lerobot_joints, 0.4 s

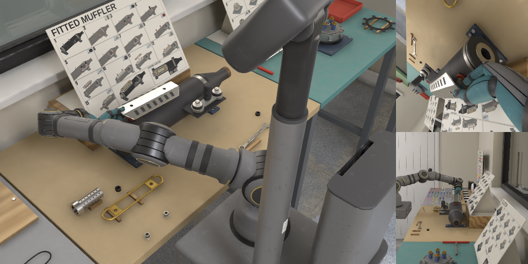R joints -36 71 -36 42 -26 97 -69, 550 13 985, -6 -98 21, 0 -21 -98, 0, tips 14 38 103, 14 47 103, 6 38 53. Torso joints 524. Base. Camera -328 648 1828, 51 -55 -66, -74 -68 0
{"j1.pos": -36.1, "j2.pos": 70.9, "j3.pos": -36.3, "j4.pos": 41.8, "j5.pos": -26.5, "j6.pos": 96.9, "j7.pos": -68.9, "grip.pos": 0, "thumb_x.pos": 13.8, "thumb_y.pos": 37.8, "thumb_z.pos": 102.9, "index_x.pos": 13.8, "index_y.pos": 46.8, "index_z.pos": 103.2, "middle_x.pos": 5.6, "middle_y.pos": 37.8, "middle_z.pos": 53.1, "t1.pos": 523.8, "forward.pos": 0.0, "left.pos": 0.0, "turn_left.pos": 0.0}

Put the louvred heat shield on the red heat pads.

{"j1.pos": -36.8, "j2.pos": 70.3, "j3.pos": -36.3, "j4.pos": 43.5, "j5.pos": -26.6, "j6.pos": 96.2, "j7.pos": -68.3, "grip.pos": 0, "thumb_x.pos": 20.1, "thumb_y.pos": 71.4, "thumb_z.pos": 79.0, "index_x.pos": 19.7, "index_y.pos": 20.0, "index_z.pos": 86.5, "middle_x.pos": 5.6, "middle_y.pos": 37.8, "middle_z.pos": 53.0, "t1.pos": 523.8, "forward.pos": 0.1, "left.pos": 0.1, "turn_left.pos": 0.0}
